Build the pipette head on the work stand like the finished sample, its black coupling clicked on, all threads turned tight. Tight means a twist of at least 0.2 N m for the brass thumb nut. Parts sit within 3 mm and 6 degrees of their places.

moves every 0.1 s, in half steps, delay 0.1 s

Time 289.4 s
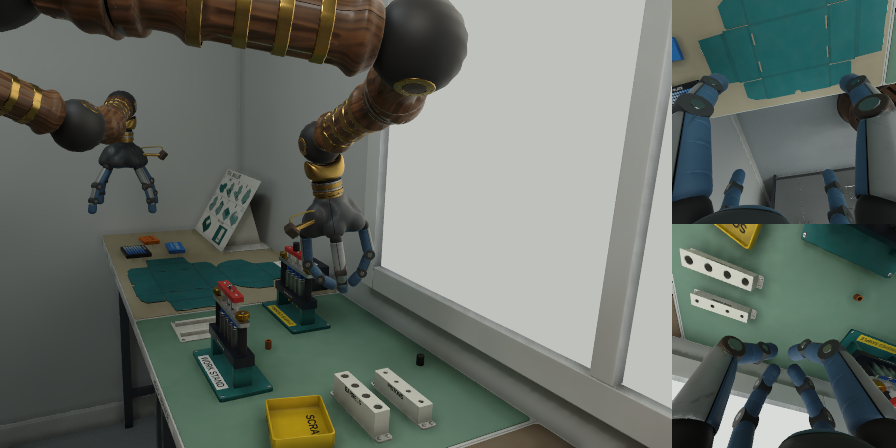C512 R507579504519598510495491599026t500475677i520500677m500520677r479500677e521477401 L348567631500600500588500452195t500610679i610500679m500390679r390500679e364508528

R504500498502502499500
Rt500495504i511500506m500510506r490500506
Rt500493505r487501507
hold
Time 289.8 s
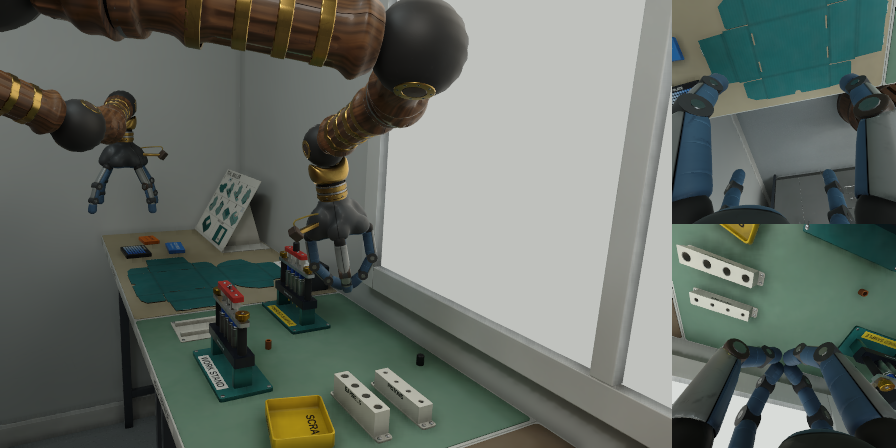C512 R509580504519598510496490599022t500478678i519500677m500519677r481500677e521478400 L348567631500600500588500452195t500610679i610500679m500390679r390500679e364508528

Ri505500502m500505502
R504500500m500502500
R516508502501504497500
R525512503503506497500
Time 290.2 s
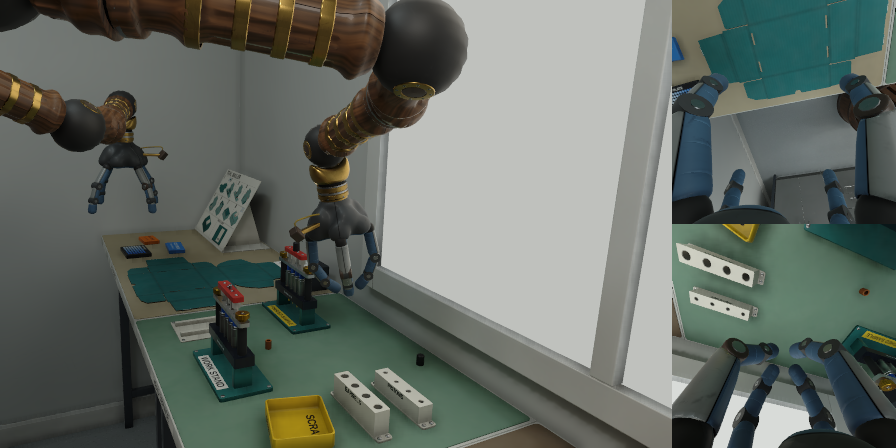C512 R510581504520598510497490599028t500476679i524500679m500524679r476500679e521478400 L348567631500600500588500452195t500610679i610500679m500390679r390500679e364508528

R529514503505508496500
R529514501505508496500
R527514502503506497500
R528514504503506497500e497508510
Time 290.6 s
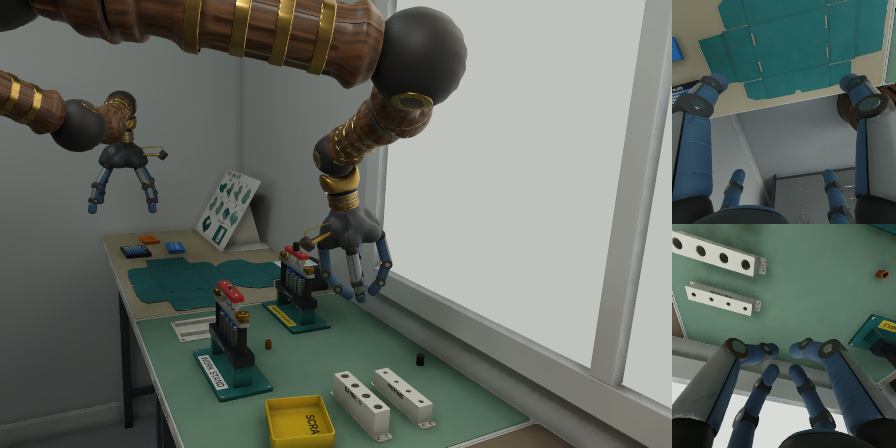C512 R517584505522597512502487599029t500476679i524500679m500524679r476500679e520481399 L348567631500600500588500452195t500610679i610500679m500390679r390500679e364508528

R528514504506506498500
R528514504506506498500
R525516503503508497500
R525516503503508497500
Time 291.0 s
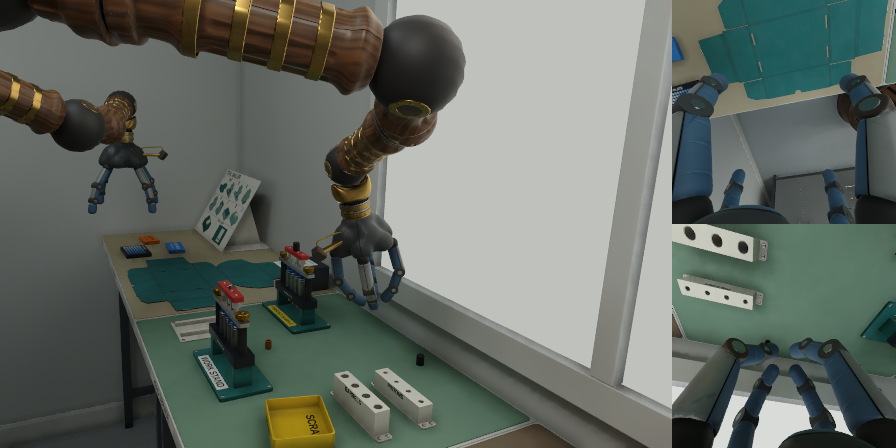C512 R524589506525596513508485599029t500476679i524500679m500524679r476500679e520484399 L348567631500600500588500452195t500610679i610500679m500390679r390500679e364508528

R528514504505506496500
R527514502505506496500
R525516503503506497500
R527518502503506497500
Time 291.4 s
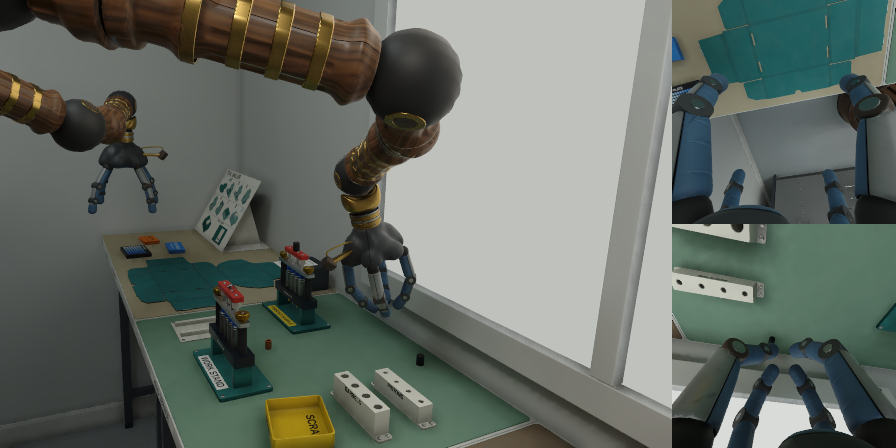C512 R530592507527595514512482598029t500476679i524500679m500524679r476500679e519486399 L348567631500600500588500452195t500610679i610500679m500390679r390500679e364508528

R525518503506506498500e496514510
R525518503506506498500
R524518501503506497500
R522518502503506497500
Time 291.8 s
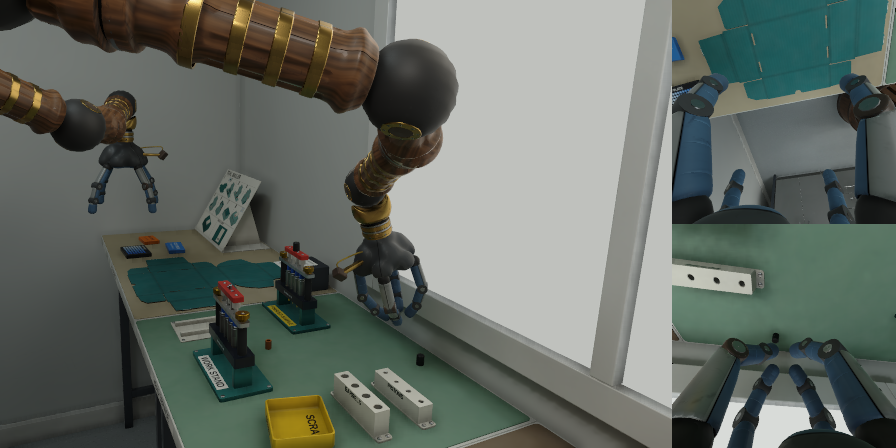C512 R537597508529594516516479596029t500476679i524500679m500524679r476500679e519489400 L348567631500600500588500452195t500610679i610500679m500390679r390500679e364508528

R525518503503506497500
R522520502504506498500
R520522502504506498500
R520524501505504496500
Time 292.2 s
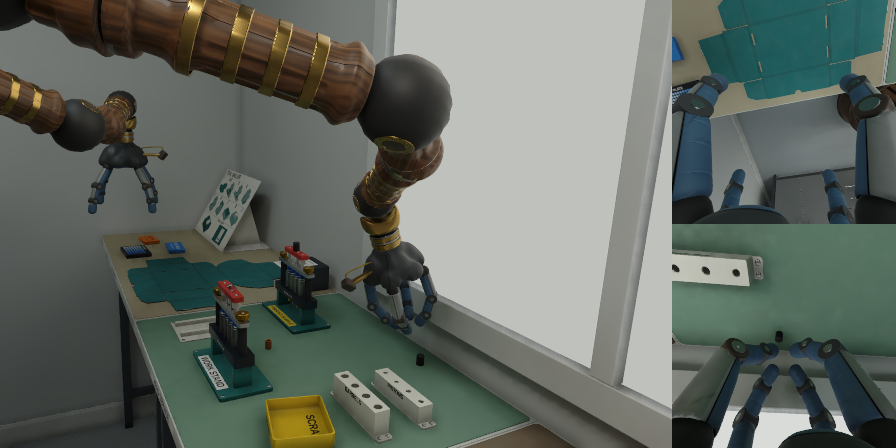C512 R543603509531594516521476595029t500476679i524500679m500524679r476500679e517494401 L348567631500600500588500452195t500610679i610500679m500390679r390500679e364508528

R518524501505504496500
R518524501504506498500
R519524503504504498500e491518521
R516532502503504497500e490520523
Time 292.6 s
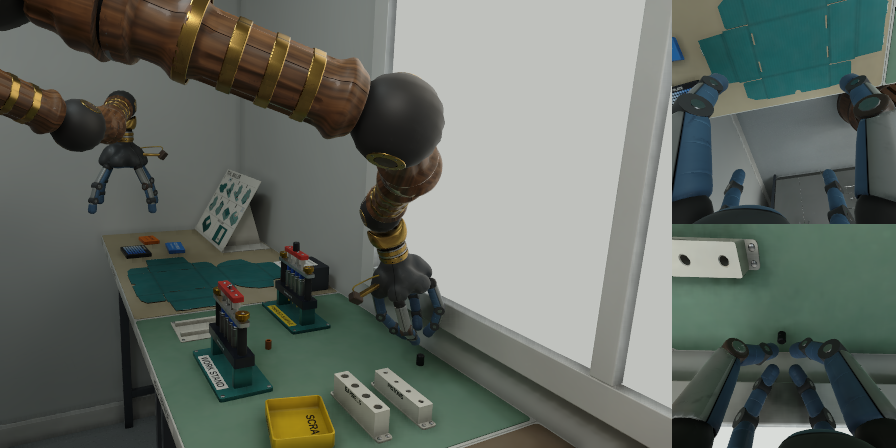C512 R547608510533593518523474594029t500476679i524500679m500524679r476500679e516498402 L348567631500600500588500452195t500610679i610500679m500390679r390500679e364508528

R511540500
R504536498
R502516499
hold
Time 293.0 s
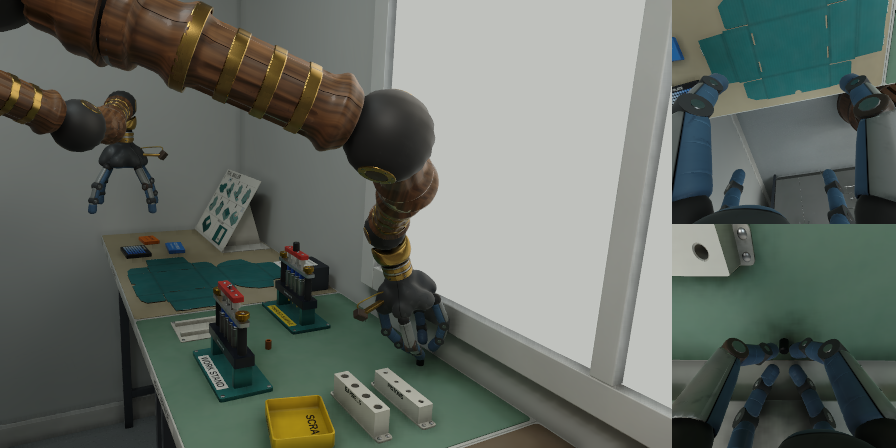C512 R550616510534592518524473593029t500476679i524500679m500524679r476500679e514503404 L348567631500600500588500452195t500610679i610500679m500390679r390500679e364508528

hold
hold
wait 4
R496496500
hold
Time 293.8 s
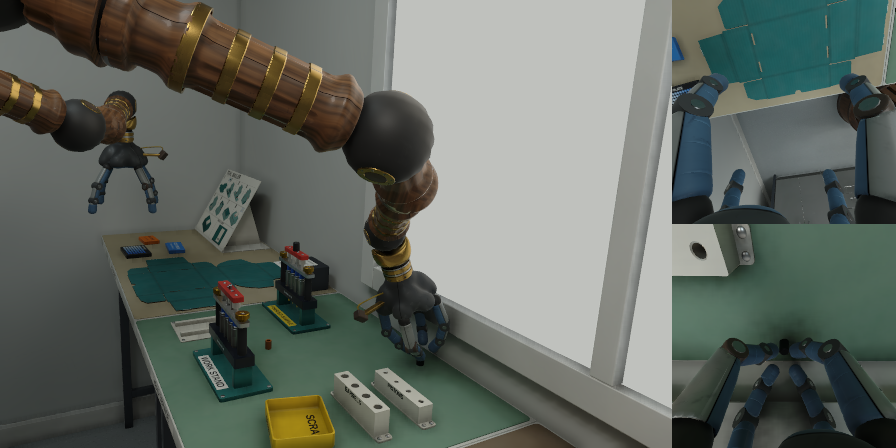C512 R550616510534592518524473593029t500476679i524500679m500524679r476500679e514503404 L348567631500600500588500452195t500610679i610500679m500390679r390500679e364508528

hold
hold
R497508499
R497518497500502500500
R497522497
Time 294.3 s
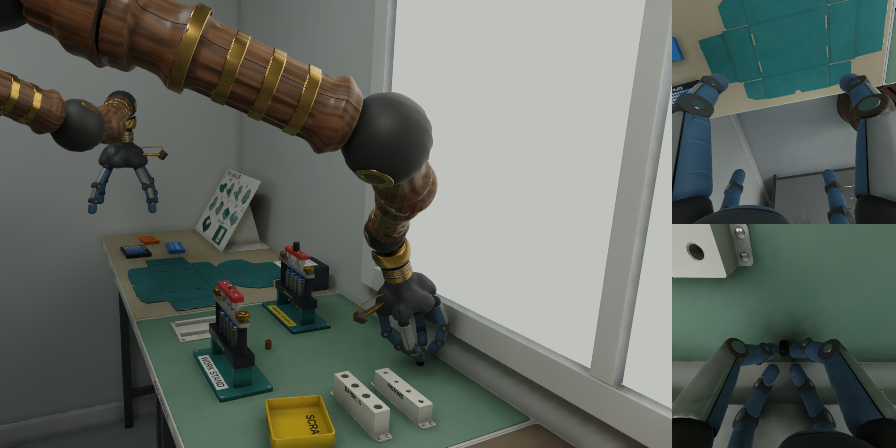C512 R550617510534592518524473593029t500476679i524500679m500524679r476500679e514503404 L348567631500600500588500452195t500610679i610500679m500390679r390500679e364508528

R497518499
R496510500
hold
hold
